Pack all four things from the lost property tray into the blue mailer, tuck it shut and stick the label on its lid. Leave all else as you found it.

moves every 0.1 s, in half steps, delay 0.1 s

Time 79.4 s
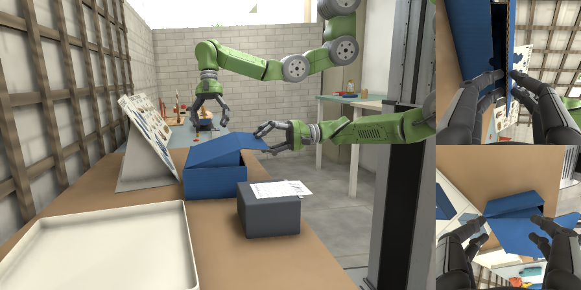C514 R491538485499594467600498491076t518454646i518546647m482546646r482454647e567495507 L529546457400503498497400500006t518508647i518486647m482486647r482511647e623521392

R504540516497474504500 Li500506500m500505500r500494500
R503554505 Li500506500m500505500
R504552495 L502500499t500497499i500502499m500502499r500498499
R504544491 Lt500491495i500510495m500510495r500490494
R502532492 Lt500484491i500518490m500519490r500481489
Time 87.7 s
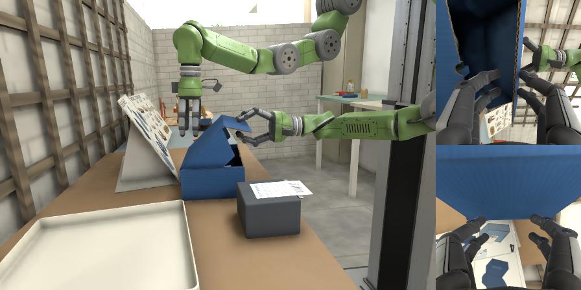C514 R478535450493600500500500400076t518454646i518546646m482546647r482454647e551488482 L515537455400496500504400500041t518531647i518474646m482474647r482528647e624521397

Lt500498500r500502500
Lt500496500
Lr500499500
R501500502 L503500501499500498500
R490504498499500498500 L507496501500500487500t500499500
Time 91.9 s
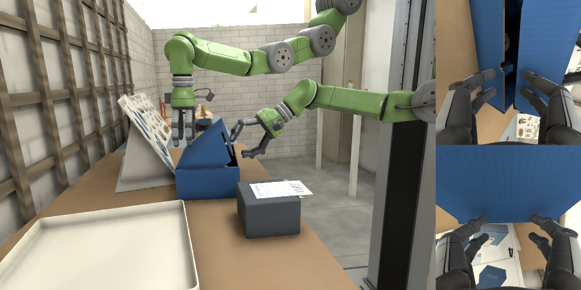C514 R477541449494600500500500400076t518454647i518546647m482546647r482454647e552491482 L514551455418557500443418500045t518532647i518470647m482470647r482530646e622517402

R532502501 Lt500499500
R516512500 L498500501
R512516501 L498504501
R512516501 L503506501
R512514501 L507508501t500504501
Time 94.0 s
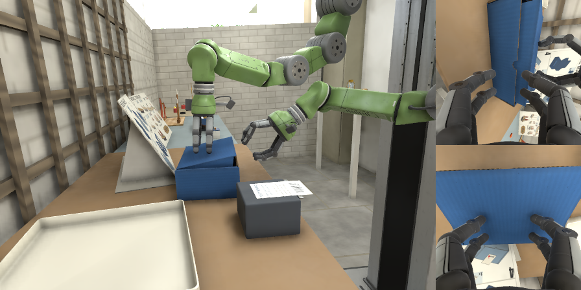C514 R487548449493600499500499400077t519454646i518546646m482546647r482454647e560498484 L524553453417556501444417500044t518530646i518470647m482470647r482530646e628516394

R507522501 L520496465500500518500
R505520502t499500500 L517496464500500518500
R504516503i500500501 L517494464500500516500
R504512503 L516496466500500516500
L514498470500500513500
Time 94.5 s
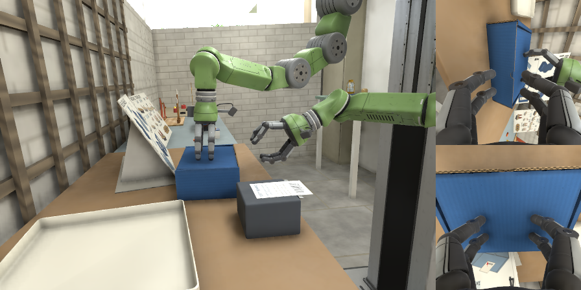C514 R487553449492600499500499400076t518454646i518546646m482546647r482454647e560499484 L529551444410543501457410500044t518530646i518470647m482470647r482530646e635514384

R503510501 L508498482500500509500
hold
R508510502i500501501r500500499 L500498500
R517510502t501501501
R526510502t501501501
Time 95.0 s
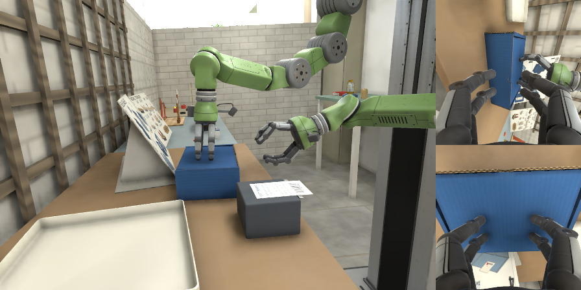C514 R488553449492600499500499400077t518453646i518546646m482546647r482454647e561500485 L530551440407538501462407500044t518530646i518470647m482470647r482530646e637513382

R533510503 L503500501
R533510503i500500501
R526510502r500500501
R514496501
R507478501t500501500
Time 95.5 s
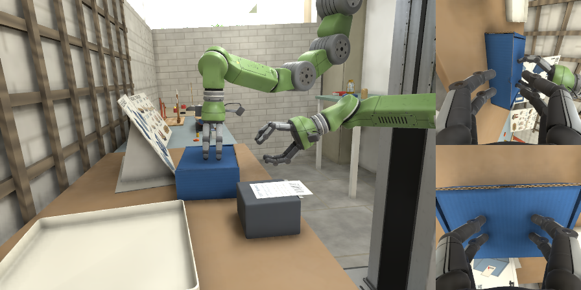C514 R494553449492600499500499400077t519454647i518547647m482546647r482454646e565502486 L530551440407538501462407500044t518530646i518470647m482470647r482530646e637513382

R492450502
R480428504i500499500
R469422505t500499500
R463424506
R463434506i500500499
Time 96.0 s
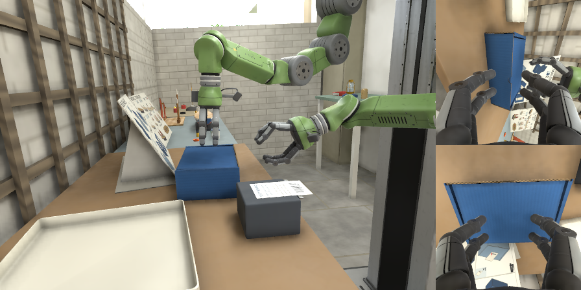C514 R489538450492600500500500400076t519454647i518546647m482546647r482454647e559494484 L530551440407538501462407500044t518530646i518470647m482470647r482530646e637513382

R469448505
R484470504
R495486503
hold
hold
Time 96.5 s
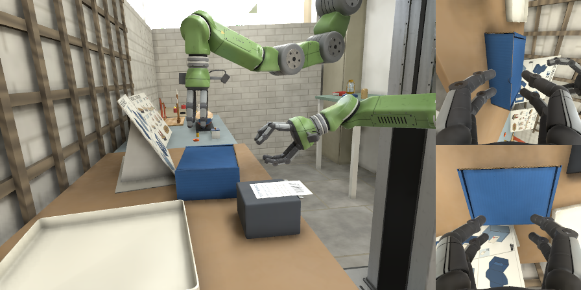C514 R483529451493600500500500400076t519454647i518546646m482546647r482454647e555488483 L530551440407538501462407500044t518530646i518470647m482470647r482530646e637513382

hold
B498504499
B494512498
B489524495
B484535493
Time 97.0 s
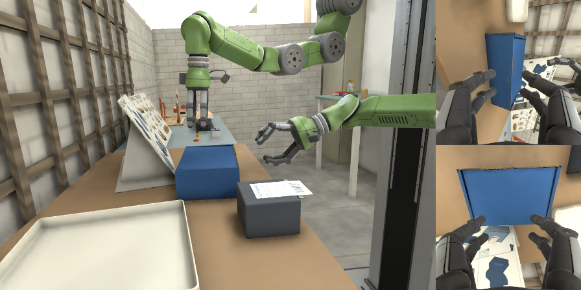C514 R484529449493600499499499400076t519454647i518546646m482546647r482454647e558488479 L531551439408538501462408501044t518530646i518470647m482470647r482530646e639513378

B479544492
B476551491
B474557490
B473559489
B473559489
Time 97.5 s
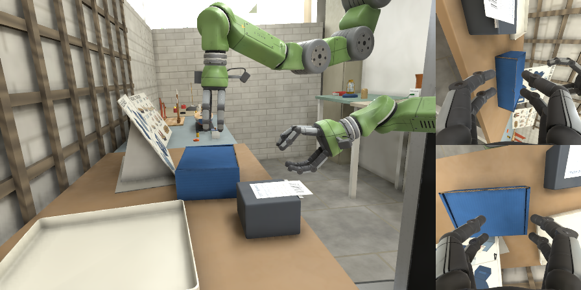C514 R499529428492600500496500400076t519454647i518546646m482546647r482454647e573488455 L545551416407538504462407502044t518530646i518470647m482470647r482530646e651513351

B475556489
B477552490
B480545491
B483536493
B488525495
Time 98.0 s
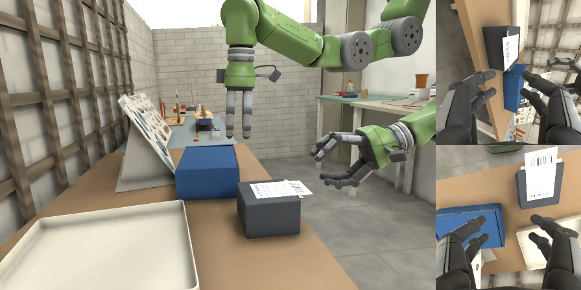C514 R512529406492600501492500400077t519454647i518546646m482546647r482454647e586488432 L558551392408538508462407503044t518530646i518470647m482470647r482530646e660513326

B493514497
hold
hold
hold
hold
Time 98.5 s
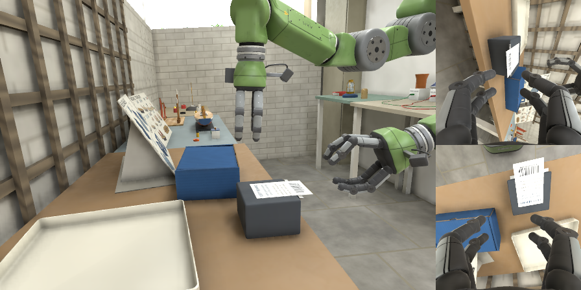C514 R514529404493600500492500400077t519454647i518546646m482546647r482454647e588488429 L560551389408538508462407504044t518530646i518470647m482470647r482530646e662513322

hold
R506496494
hold
hold
hold
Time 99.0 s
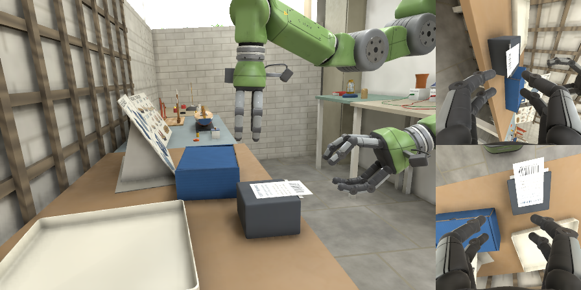C514 R514529402492600501492500400077t519454647i518546646m482546647r482454647e588488429 L560551388408538508462407503044t518530646i518470647m482470647r482530646e662513322

R499500503t500501500i500497500m500498500r500502500 L486512503499492503500t500498500i500502500m500502500r500498500
R497498499t500507500i500492500m500492500r500507500 L471524502500484504500t500496500i500505500m500505500r500495500
R495498498t500511500i500488500m500488500r500511500 L457530500500478504500t500496500
R492498498t500511499i500488500m500488500r500512499 L451532501500478504500t500496500i500505500m500505500r500495500
R492498498t500512499i500488500m500488500r500512499 L451522501499484503500t500496500i500505500m500505500r500495500
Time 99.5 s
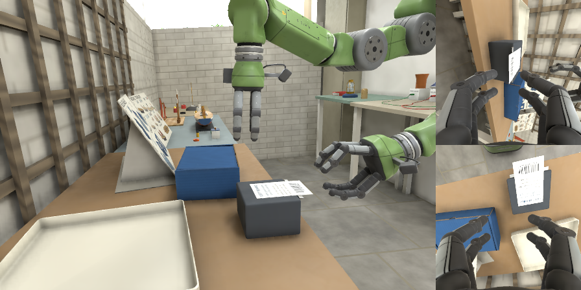C514 R513529402493600501492500400060t519462647i518538646m482538647r482461647e587488429 L553556388406535498465406499036t518526646i518474646m482474647r482526646e656518332

R495498498t500512500i500488500m500488500r500512500 L455510497t500496500r500495500
R495498498t500512500i500488500m500488500r500512500 L458502498i500504499m500504499r500497499
R496498497t500502500i500497500m500496500r500503500 L465500498t500492498i500512497m500512497r500489497
Rt500508498i500488497m500488497r500512497 L479498500t500499500i500502500m500503500r500498500
Rt500503500i500497500m500497500r500503500 Lt500494498i500509497m500510497r500490497
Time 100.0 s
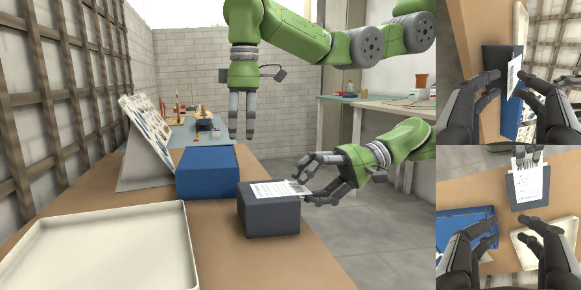C514 R511529402493600500492500400033t519475646i518524646m482524647r482475646e585487428 L541558388406534493466406498020t518519645i518483645m482483645r482518645e653520339

Rt500506499i500493498m500492498r500507498 L500498500t500503502i500494502m500495502r500504502
Rt500499501i500502501m500502501r500498501 Lt500502501
R501498502t500499501i500502501r500499501 Lt500501501i500498502m500498502r500502502
Lt500495500i500504501m500504501r500497501
Lt500495500i500505500m500505500
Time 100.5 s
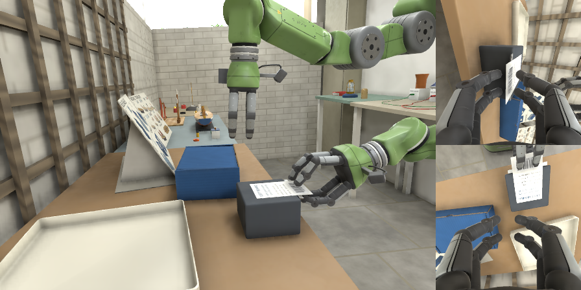C514 R511529402492600500492500400025t519479647i518520646m482520646r482479646e585487428 L541558387406535493465406498023t518520646i518481647m482482647r482518647e653520339

Lt500495500i500505500m500506500r500495500
Lt500495500i500506500m500506500r500494500
Lt500495500m500506500
Lt500495500i500505500m500506500r500495500
Lt500495500i500506500m500506500r500494500
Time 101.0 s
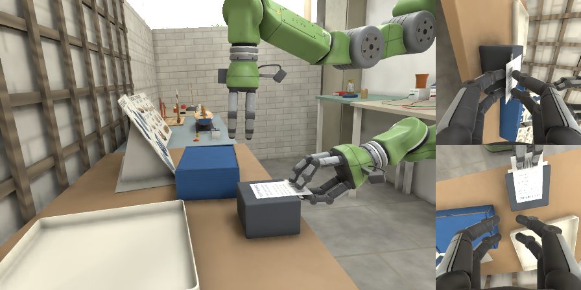C514 R511529402493600500492500400026t519479647i518521646m482520646r482479646e585487428 L541558387406535493465406498006t518511646i518489647m482490647r482511647e653520339

Lt500495500i500506500r500494500
Lt500498499i500503498m500504498r500496498
Lt500494496i500509495m500511494r500489494
Lt500489494i500516491m500518490r500483490
L503498501t500487494i500517491m500519490r500480490
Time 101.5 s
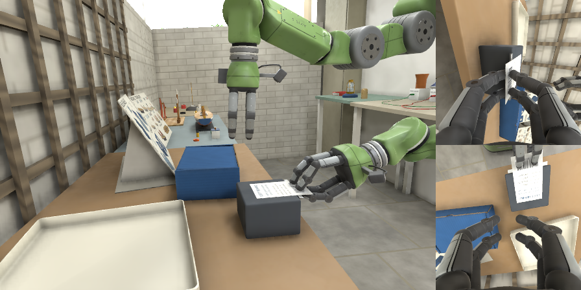C514 R511529402493600500492500400026t519479647i518521646m482520646r482479646e585487428 L541558387406534493466406498000t518508646i518494646m482495646r482508646e653520339

L507482501t500488494m500518490r500481490
L510466502i500515492
L512456501m500517491
L510448502
L510440502
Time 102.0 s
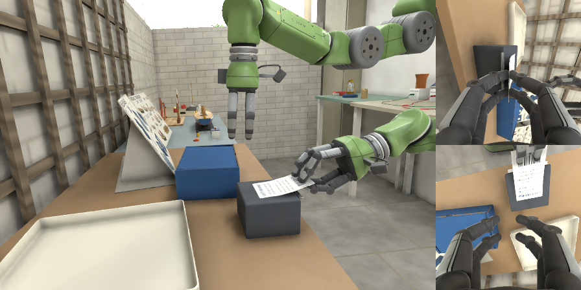C514 R511529402493600500492500400026t519479647i518521646m482520646r482479646e585487428 L542551387406535493465406498000t518507645i518496645m482496645r482507646e655519338

L508434502
L508438502
L508450502
L507472501
L504490500
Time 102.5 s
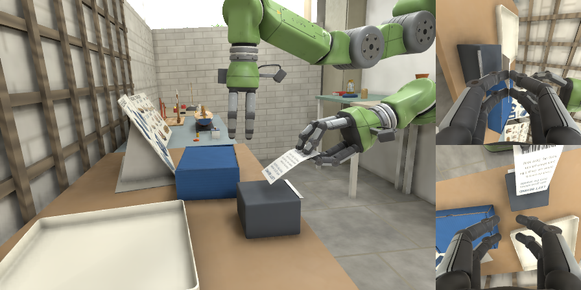C514 R511529402493600500492500400026t519479647i518521646m482520646r482479646e585487428 L544537388406535493465406498000t518507645i518496645m482496645r482507646e655517336

hold
L501498502
hold
hold
B502498500
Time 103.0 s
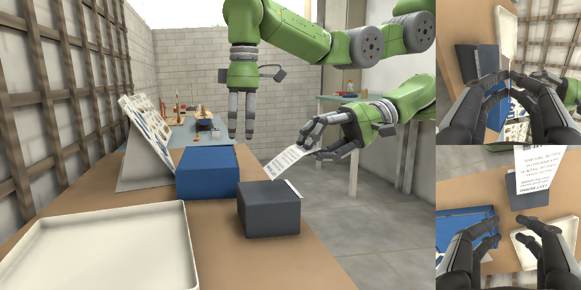C514 R511529402493600500492500400026t519479647i518521646m482520646r482479646e585487428 L544536388406535493465406498000t518507645i518496645m482496645r482507646e655517336

B506491500
B513481500
Li500514493m500516492r500481490 B520470500
B527461500
B532454500
